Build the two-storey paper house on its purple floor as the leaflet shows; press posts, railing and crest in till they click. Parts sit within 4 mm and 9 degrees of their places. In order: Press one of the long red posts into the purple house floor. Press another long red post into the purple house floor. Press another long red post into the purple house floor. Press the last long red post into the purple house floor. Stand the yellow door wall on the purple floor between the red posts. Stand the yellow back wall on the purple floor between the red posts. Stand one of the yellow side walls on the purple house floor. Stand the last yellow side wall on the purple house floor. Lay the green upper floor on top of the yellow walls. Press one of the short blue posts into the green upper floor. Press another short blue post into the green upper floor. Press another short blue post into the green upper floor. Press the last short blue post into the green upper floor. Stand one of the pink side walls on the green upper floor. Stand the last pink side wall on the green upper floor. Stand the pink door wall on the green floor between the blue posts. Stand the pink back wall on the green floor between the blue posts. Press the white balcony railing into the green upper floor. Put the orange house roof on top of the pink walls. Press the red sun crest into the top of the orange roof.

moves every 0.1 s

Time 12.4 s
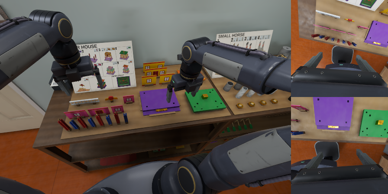C550 R540613341500600500596500528110e571534272 L443593334500600500596500528110e425534258

R500499499 L500499499
R500496499 L500496499
R500490499e500491500 L500490499e500491500
R500482499e500482500 L500482498e500482500
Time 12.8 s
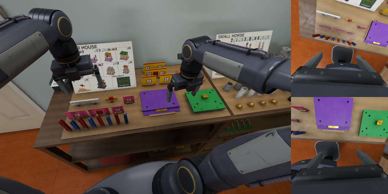C550 R540612341500600500596500528110e571535271 L443592334500600500596500528110e425535258

R500478499e500477501 L500478499e500477500
R500481499e500479501 L500481499e500479500
R500488499e500486501 L500488499e500486500
hold
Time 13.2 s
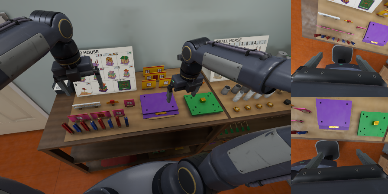C550 R540613341500600500596500528110e571534272 L443593334500600500596500528110e425534258

hold
hold
R500498499
hold
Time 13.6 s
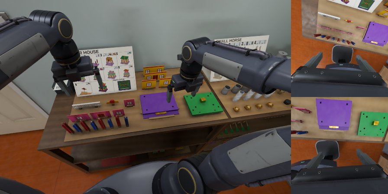C550 R540613341500600500596500528110e571534272 L443593334500600500596500529110e425534258

B501499504
B503498515
B505495530
B508493545
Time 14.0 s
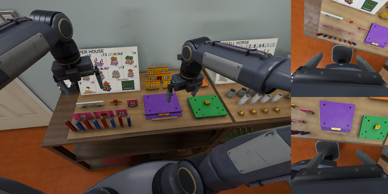C550 R540613341500600500596500528110e571534270 L443593334500600500596500529110e425534259

B511491558
B513490567
B513489572
B514489574
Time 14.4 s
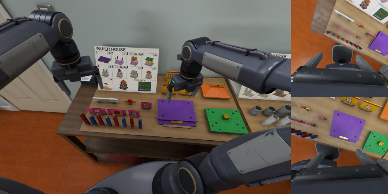C550 R540613341500600500596500528110e571534269 L443593334500600500596500529110e425534259

B513489570
B512490563
B509492552
B507495538
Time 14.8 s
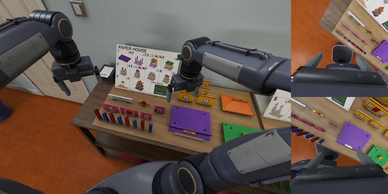C550 R540613340500600500596500528110e571534270 L443593334500600500596500529110e425534258

B504497521
hold
hold
hold
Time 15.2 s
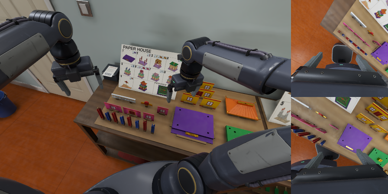C550 R540613341500600500596500528110e571534272 L443593334500600500596500529110e425534258

hold
hold
R497494498500498500460 L496499494
R492490497500494500460 L491499489
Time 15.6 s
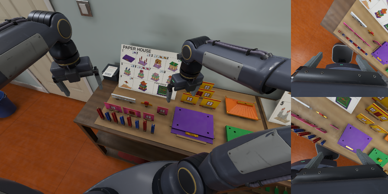C550 R539612340500600500595500530110e571534271 L442593333500600500596500528110e424534257

R485493495500489500460 L485499482
R479500494500486500500 L481500478
R475507494500483500460 L479500476
R474512493500481500460 L479499476
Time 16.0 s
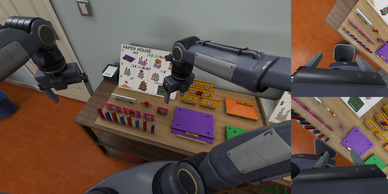C550 R530613339500600500586500550070e570534274 L434593324500600500596500528110e421533248

R473516493500481500466 L480499477
R473517493500481500500 L479499476
R473519493500481501500 L474500470
R474520493501481501500 L469500464
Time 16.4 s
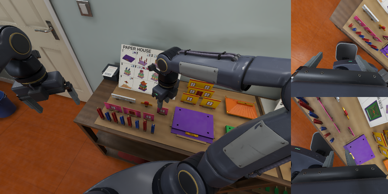C550 R519621336500600499570500572036e567534280 L424593313500600500596500528110e419533237

R473522492501481500500 L467499461
R473524493500481500500 L467499461
R473526494500481500500 L473499468
R474527494500481501500 L481499476
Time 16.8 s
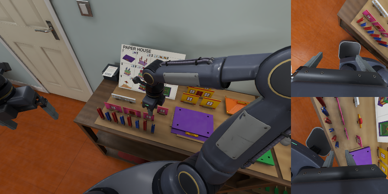C550 R509630334501600500550500587036e562534290 L413593301500600500596500528110e418535222

R477528493500483501500 L487499484
R480527494500486501500 L491500489
R486523496500490500500 L495500493
R493517498500494500500
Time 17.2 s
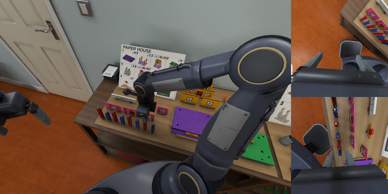C550 R500642332500600499530500595036e555536299 L409593295500600500596500528110e419536218

R498509499
R500503499
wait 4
R501499499
R501498499 L501498498
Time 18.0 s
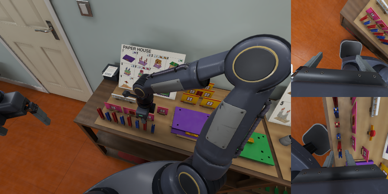C550 R500643332500600500529500596036e553537301 L409593296500600500596500529110e419536218

hold
R501499499
hold
hold
R501508499
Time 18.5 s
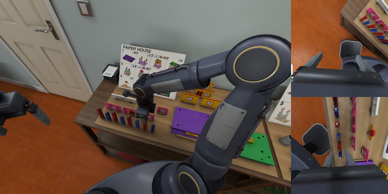C550 R500643332500600500529500596036e554537300 L409593295500600500596500529110e419536218

R501518499
R501526499
R500530499
R500525499
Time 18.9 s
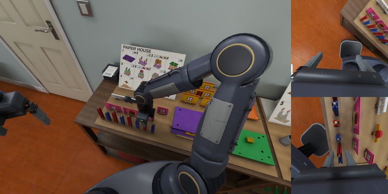C550 R500655332500600499529501596036e549539306 L409593295500600500596500529110e419536218

R501519499
R501509499
hold
hold
R500499499501500500464
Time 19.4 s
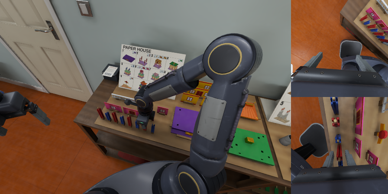C550 R500658332500600500529500596036e547541309 L409593295500600500596500529110e419536218

hold
hold
R501500500
hold
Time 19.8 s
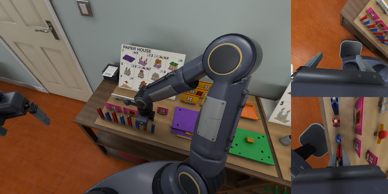C550 R500658332500600500529500596016e547541309 L409593295500600500596500529110e419536218

hold
R501498499
R501491499
R500481499
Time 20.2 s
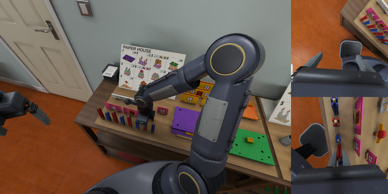C550 R500656332500600500529500596015e548540308 L409593295500600500596500529110e419536218

R500467499
R501457500
R504450500
R509449501
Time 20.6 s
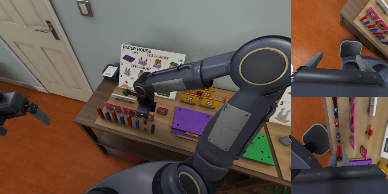C550 R501638332500600501529499596015e555536298 L409593295500600500596500529110e419536218

R523456504
R538468507499500500500
R549481509
R553491510
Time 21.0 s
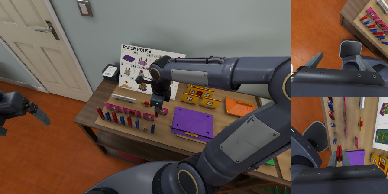C550 R517626335499600500529500596015e565534285 L409593295500600500596500529110e418536218

R554499511
R554503511
R554505510
R554507510
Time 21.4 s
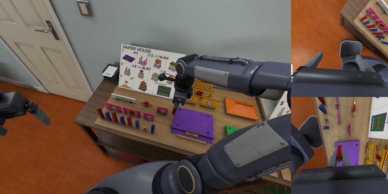C550 R540627340499600499529501596015e569534277 L409593295500600500596500529110e418536218

R553510511
R552512511
R553514510
R553514510
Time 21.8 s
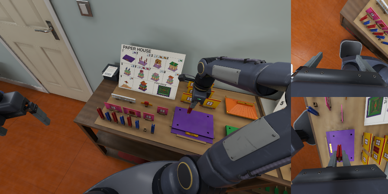C550 R562633345499600499529501596015e570534277 L409593295500600500596500529110e418536218

R553516510
R550517510
R551520511
R548521510
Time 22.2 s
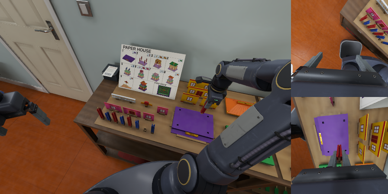C550 R583641349500600499529501596015e571536286 L409593295500600500596500529110e418536218

R543521508
R536520507
R524518505
R513513502
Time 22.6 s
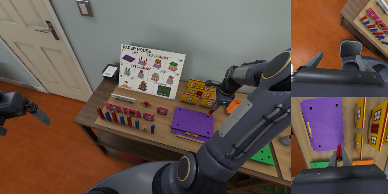C550 R596649352500600499529501596015e573540295 L409593295500600500596500529110e418536218

R505507500
hold
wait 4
R499499499
hold
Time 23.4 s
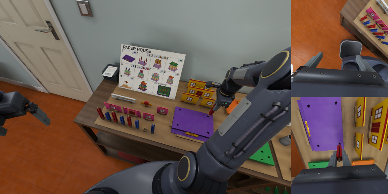C550 R597650352500600500529500596015e574541297 L409593295500600500596500529110e418536218

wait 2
R499500499
R499501500
R499503500
R500504500
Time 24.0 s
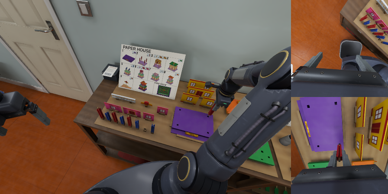C550 R596651352500600500529500596015e574541297 L409593295500600500596500529110e418536218

R500505499
R500505499
R500505499
R500505499
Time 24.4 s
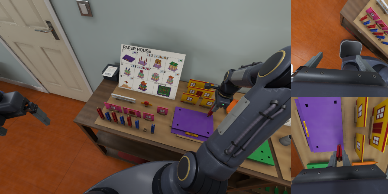C550 R596653352500600500529500596015e574542299 L409593295500600500596500529110e418536218

R500505499
R500505499
R500505499
R500506499
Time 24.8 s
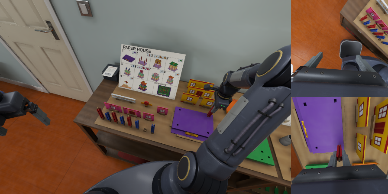C550 R596656352500600500529500596015e575543300 L409593295500600500596500529110e418536218

R500505499
R500505499
R500505499
R500507499
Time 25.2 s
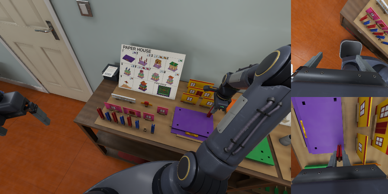C550 R597657352500600500529500596015e575544301 L409593295500600500596500529110e418536218

R500509499
R500511499
R500500500
hold
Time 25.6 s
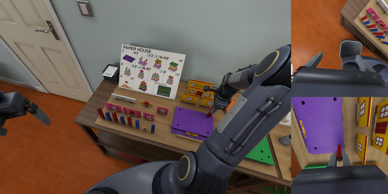C550 R597658353500600500529500596015e575544302 L409593295500600500596500529110e419536218

R500500499
hold
hold
hold
R499500499500500500521
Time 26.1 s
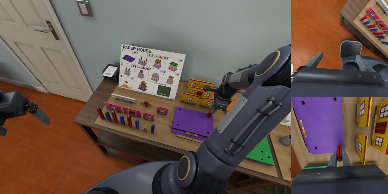C550 R596658352500600500529500596015e575544301 L409593295500600500596500529110e418536218

hold
hold
hold
hold
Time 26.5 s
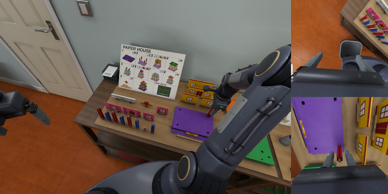C550 R596658352500600500529500596036e575544301 L409593295500600500596500529110e418536218

hold
R500495499
R500486499
R500473499
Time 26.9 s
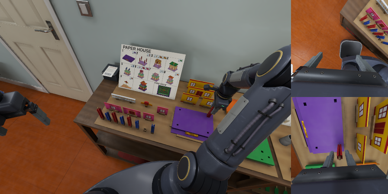C550 R596654352500600500529500596036e575543300 L409593295500600500596500529110e418536218

R500460499
R490457498
R472465495
R454475494
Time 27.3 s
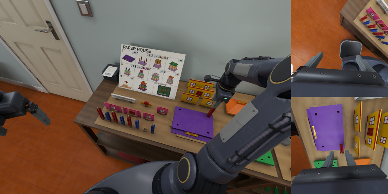C550 R589639351500600500529500596036e572537290 L409593295500600500596500529110e418536218

R445485493
R442491492
R443494492
R443495492
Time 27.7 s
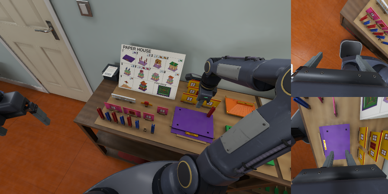C550 R568635349501600500529500596036e570535283 L409593295500600500596500529110e418536218

R442497492
R443499492
R442499493
R442500493
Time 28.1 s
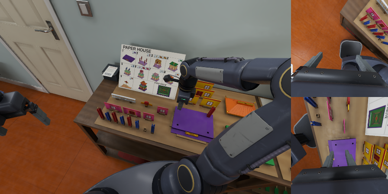C550 R544635346501600500529500596036e568535284 L409593295500600500596500529110e418536218

R442501492
R443502492
R443502493
R442503493
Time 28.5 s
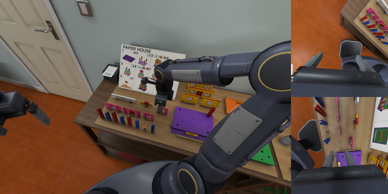C550 R520635343501600500529500596036e562535292 L409593295500600500596500529110e418536218

R442504492
R442505492
R442506492
R446508493
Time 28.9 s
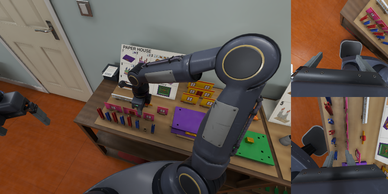C550 R493638340501600500529500596036e550537303 L409593295500600500596500529110e419536218

R452510493
R463511494
R477511496
R488509498
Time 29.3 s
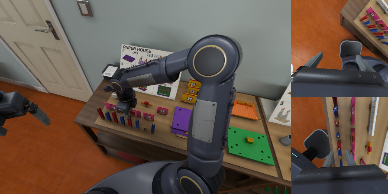C550 R479643338501600500529500596036e538541309 L409593295500600500596500529110e419536218

hold
hold
hold
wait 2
R502500499
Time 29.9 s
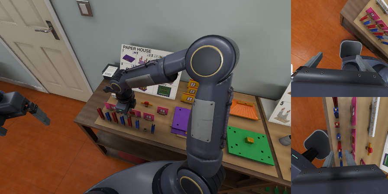C550 R478643338500600500529500596036e537541310 L409593295500600500596500529110e419536218

hold
hold
R501499500
hold
R501500499
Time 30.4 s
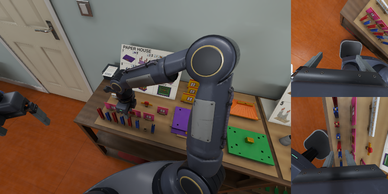C550 R479643339500600500529500596036e537541310 L409593295500600500596500529110e419536218

R501507499
R501516499
R501525500
R501529499
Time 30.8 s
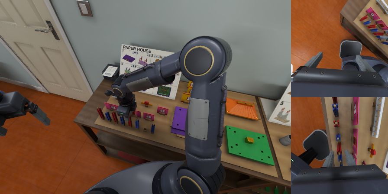C550 R479651339500600500529500596036e535543312 L409593295500600500596500529110e419536218

R501525499
R501518499
R501510499
hold
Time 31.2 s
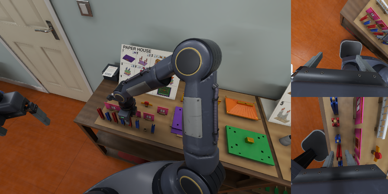C550 R479658338500600500529500596036e531545315 L409593295500600500596500529110e419536217

hold
hold
R500499500500500500464
hold
hold
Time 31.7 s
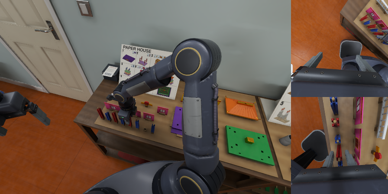C550 R479658339500600500529500596036e531546315 L409593295500600500596500529110e419536218

hold
hold
hold
hold
hold
